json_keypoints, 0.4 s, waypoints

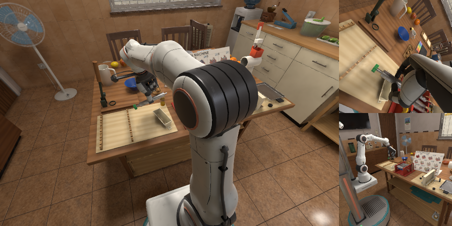R 599 54 171, -31 -25 -92, 95 -3 -31, 8, tips 24 46 154, 25 86 156, 9 64 89, -15 61 80, -32 59 72. Base. Head -18 46. Camera 18 133 675, 66 -21 -72, -30 -95 0
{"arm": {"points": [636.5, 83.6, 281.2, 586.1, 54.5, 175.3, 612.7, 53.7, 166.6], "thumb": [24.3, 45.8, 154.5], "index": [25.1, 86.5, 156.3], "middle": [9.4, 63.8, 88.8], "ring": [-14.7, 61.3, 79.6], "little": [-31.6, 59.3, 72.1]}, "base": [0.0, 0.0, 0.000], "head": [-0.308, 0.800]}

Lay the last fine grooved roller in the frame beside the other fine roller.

{"arm": {"points": [673.5, -75.9, 272.1, 597.1, -93.7, 180.7, 613.6, -95.2, 169.4], "thumb": [25.5, 57.2, 150.1], "index": [27.0, 76.2, 151.4], "middle": [9.4, 63.4, 89.0], "ring": [-14.6, 60.9, 79.9], "little": [-31.1, 59.2, 72.0]}, "base": [-0.1, 0.0, 0.000], "head": [-0.306, 0.801]}
